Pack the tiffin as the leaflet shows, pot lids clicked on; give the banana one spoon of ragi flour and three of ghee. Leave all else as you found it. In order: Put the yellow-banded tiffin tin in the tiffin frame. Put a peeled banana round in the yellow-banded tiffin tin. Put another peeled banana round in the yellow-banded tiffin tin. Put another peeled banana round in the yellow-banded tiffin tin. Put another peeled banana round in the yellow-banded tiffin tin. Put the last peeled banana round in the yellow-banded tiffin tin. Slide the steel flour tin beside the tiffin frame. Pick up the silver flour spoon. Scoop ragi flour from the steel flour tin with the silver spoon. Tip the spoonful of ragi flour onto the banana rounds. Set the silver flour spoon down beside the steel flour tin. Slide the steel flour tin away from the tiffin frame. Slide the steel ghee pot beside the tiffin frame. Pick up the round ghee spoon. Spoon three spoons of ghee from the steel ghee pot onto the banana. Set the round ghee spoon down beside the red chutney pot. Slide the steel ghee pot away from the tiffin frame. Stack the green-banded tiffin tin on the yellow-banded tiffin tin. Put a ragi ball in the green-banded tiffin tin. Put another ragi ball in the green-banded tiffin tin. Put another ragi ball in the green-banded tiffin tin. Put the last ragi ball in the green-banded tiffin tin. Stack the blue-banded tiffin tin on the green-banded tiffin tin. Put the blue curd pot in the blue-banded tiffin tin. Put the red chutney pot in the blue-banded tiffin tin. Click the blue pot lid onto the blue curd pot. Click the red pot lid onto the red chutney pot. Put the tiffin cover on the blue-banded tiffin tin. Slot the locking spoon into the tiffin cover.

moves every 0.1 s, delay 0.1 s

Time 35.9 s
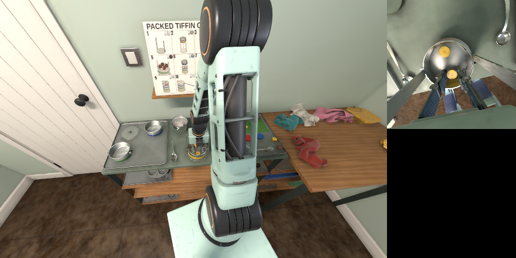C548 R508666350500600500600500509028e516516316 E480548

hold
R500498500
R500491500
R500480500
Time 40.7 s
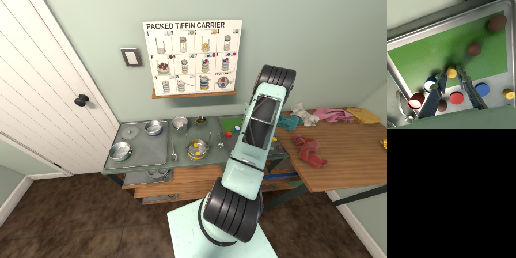C548 R593668406500600500600500505028e560552340 E480548

R495470482
R488467471
R477471470
R465478474499499500500
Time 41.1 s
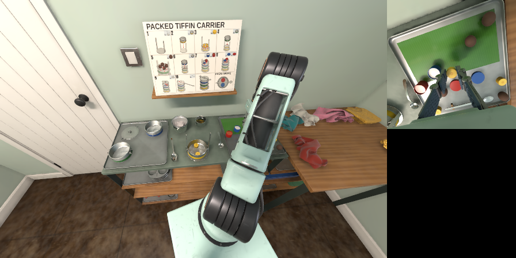C548 R591656399500600501600500505028e557539333 E480548

R456487479
R453492482
R451495485
R450496487499499501500
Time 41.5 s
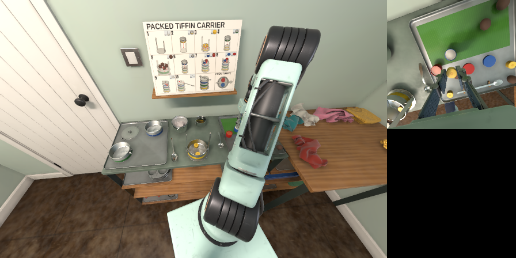C548 R573649389501600501600499506028e547526325 E480548

R450497488
R449498489
R450498489
R451498488
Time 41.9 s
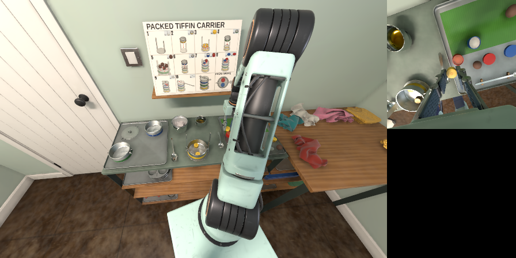C548 R551648384500600500600500507028e536520320 E480548

R450498488500499501500
R450498488
R451498486
R450499484
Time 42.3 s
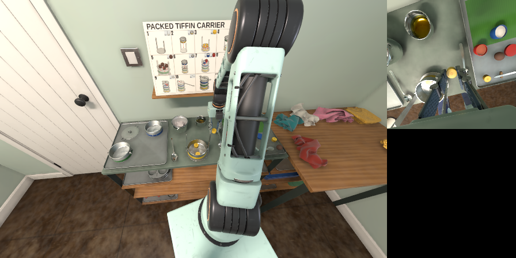C548 R530647379500600500600500508028e527516316 E480548

R454501480500499500500
R459503474
R474507466
R489510462
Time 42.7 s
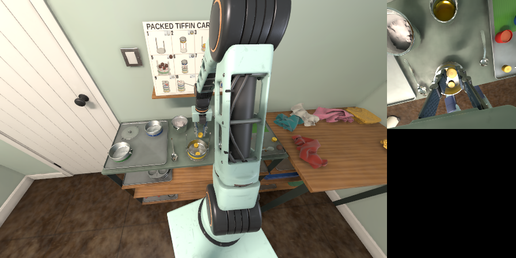C548 R510648370501600501600499509028e519513311 E480548

R498512471
R501512484
R501508493
hold
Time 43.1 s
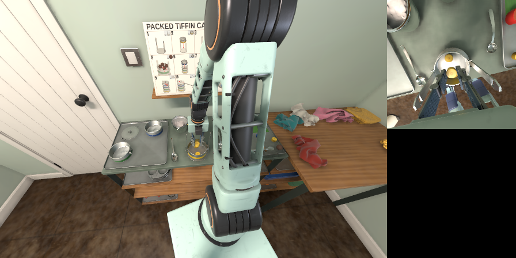C548 R507652357500600501600500509028e518511307 E480548

hold
hold
R500509501
R500518502
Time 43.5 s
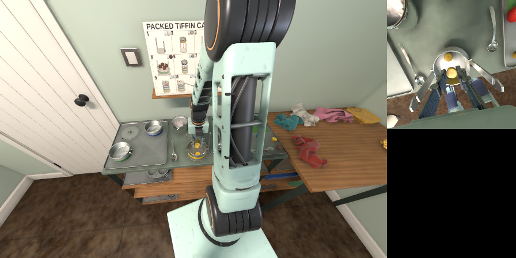C548 R507653357500600500600500509028e518511307 E480548

R500524502
R500525500
R500521499
R500514500500499500515
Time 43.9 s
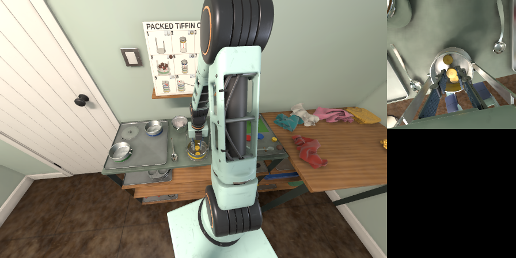C548 R507662357500600500600500509028e516516316 E480548

R500507500500499500506
hold
hold
R500500500
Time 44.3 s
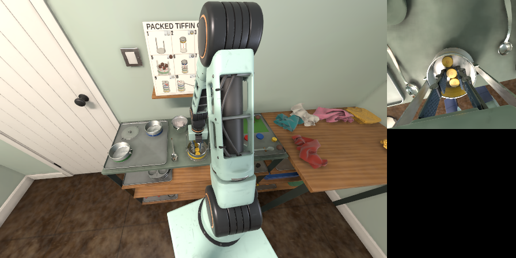C548 R507666357500600500600500510028e516518319 E480548

hold
R500498500
R500489500
R500479500500501500500e508489483
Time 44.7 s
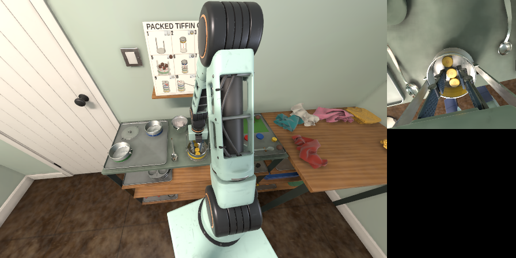C548 R507666357500600500600500509034e516518319 E480548

R500466504e509485475
R502459512500503500500
R508469525501509500500
R517483535501514499503
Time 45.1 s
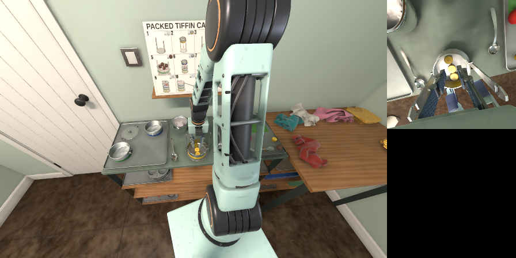C548 R507652360500600501600500507034e519512309 E480548

R529493533501517499500
R540497523502519499500
R549499514503519498500
R552500509503518498500
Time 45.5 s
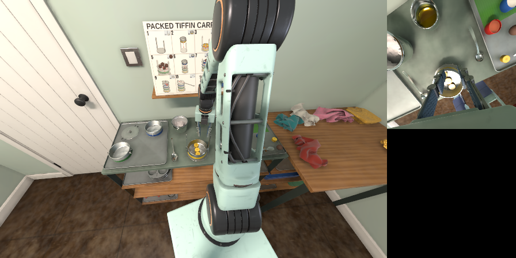C548 R519648372502600502598499482037e521513311 E480548

R553502505502518498500
R555502503502518498503
R555503503502518497500
R555503502502518497504
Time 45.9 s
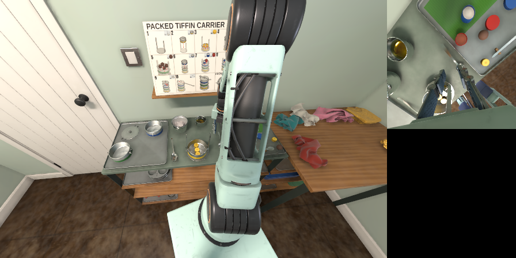C548 R542648375505600505590498456038e527514313 E480548

R556503503503518497500
R555502503503518498500
R554502502502518498500
R555503502502518497503
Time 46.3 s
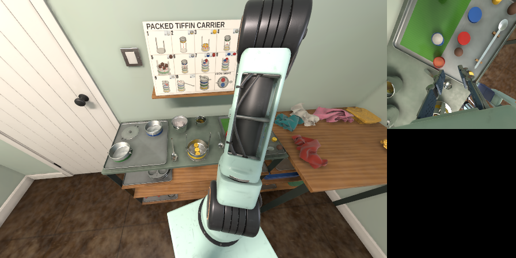C548 R566649376509599506574497433041e533517317 E480548

R555503502502518497500
R555503502502518498500
R555503502502518498500
R554503502502518497500
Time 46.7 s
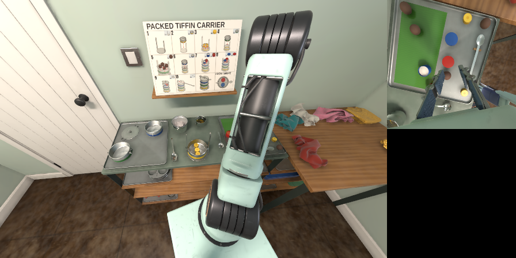C548 R591650377514599505553497415044e541523323 E480548

R555502503502518497500
R554503503502518498503
R552503502503517498500
R547503502503515497500
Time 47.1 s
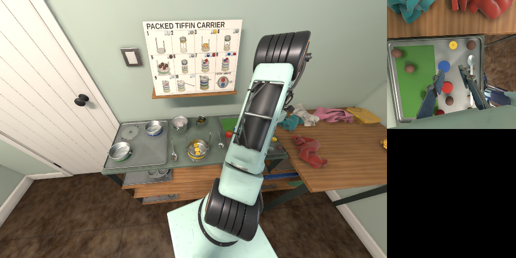C548 R615652378517598503527498404044e550531329 E480548

R535505501502512498500
R521508501501507498500
R508506501
hold
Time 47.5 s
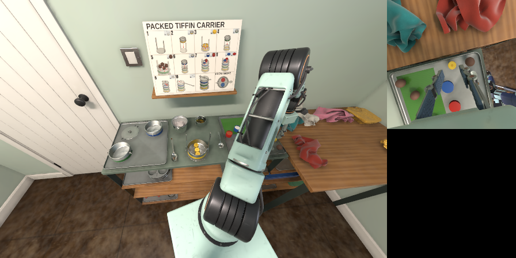C548 R630654378520598502510500400047e557539332 E480548

R500499500500500500500
hold
hold
hold
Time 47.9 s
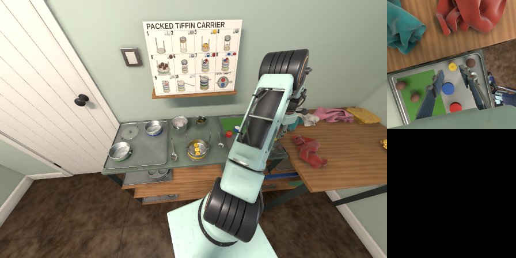C548 R631654379521598502509500400047e558539333 E480548

R500508499
R501517497
R501525497
R501528498
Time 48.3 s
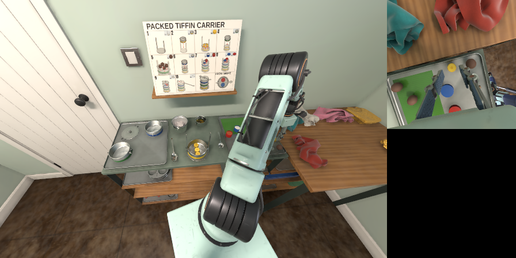C548 R631659378521598502509500400047e558541333 E480548

R500523499
R500516499
R500507499
R500502500
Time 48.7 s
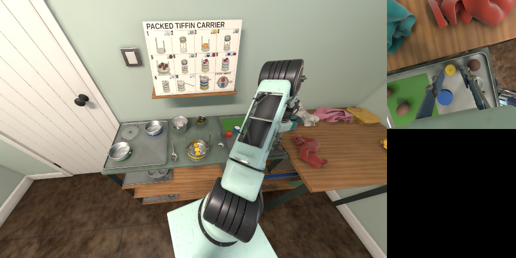C548 R631668378521598502509500400047e561546336 E480548

hold
R500502500500500500479
hold
hold
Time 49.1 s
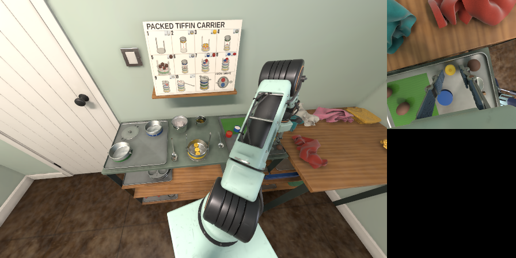C548 R631668377521598502509500400043e561546336 E480548

hold
R499500500500500500496
R495492500
R488484499
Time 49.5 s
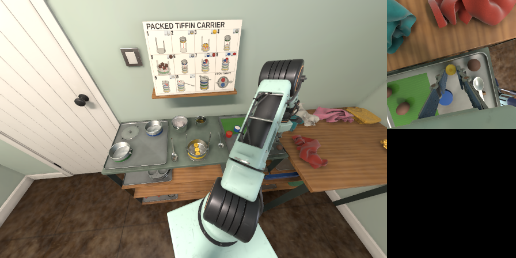C548 R631668377521598502509500400028e561546336 E480548

R472483499
R456488499
R448491499
R447492498
